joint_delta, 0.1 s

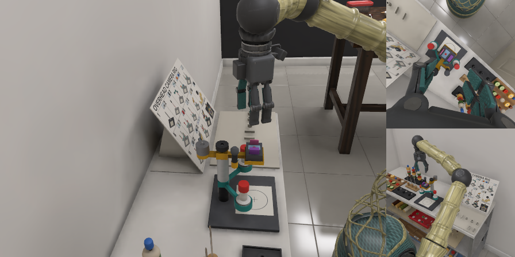R joints 116 -3 92 71 114 98 -126, 688 289 1128, 2 0 -100, -37 93 0, 70. Torso joints 493. Camera 706 971 1529, 16 -82 -55, -99 -14 -8

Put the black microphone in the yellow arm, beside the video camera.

done
